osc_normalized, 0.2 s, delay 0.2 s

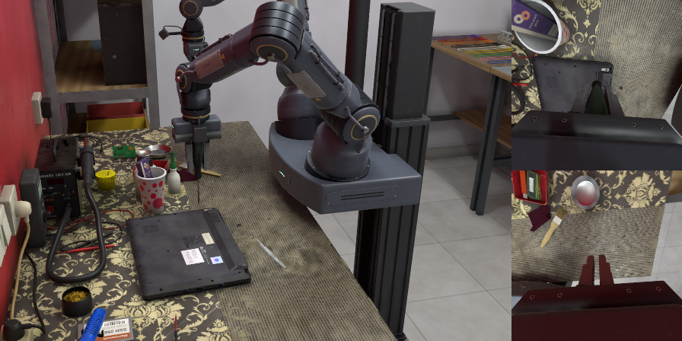R 341 -378 233, 0 0 -100, 0 -100 0, 8. L 403 92 150, 0 0 -100, -100 -7 0, 26. Base. Camera 588 1452 747, -22 -89 -41, -97 23 1

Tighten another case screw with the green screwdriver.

[0.000, 0.000, 0.000, 0.000, 0.000, 0.000, 0.84, 0.023, 0.001, 0.001, 0.002, 0.001, 0.671, 1.00, 0.000, 0.000, 0.000]
